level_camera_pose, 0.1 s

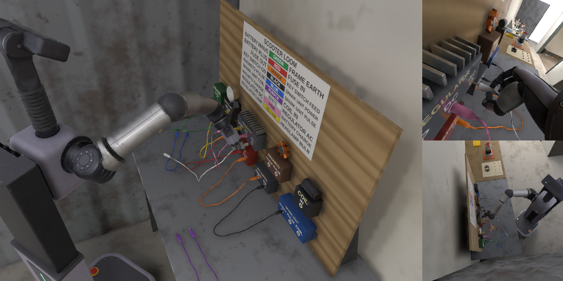R 121 870 986, 46 87 14, 30 0 -95, 2, tips 14 27 90, 16 47 92, 5 37 55, -8 35 50. Base. Camera 1062, 0 65 76, 100 0 0
R530717497546587514530500405002t500500500i500500500m500500500r500500500 B500500500

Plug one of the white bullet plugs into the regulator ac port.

R532717497546587514530500405000t500503499i501496498m500501500
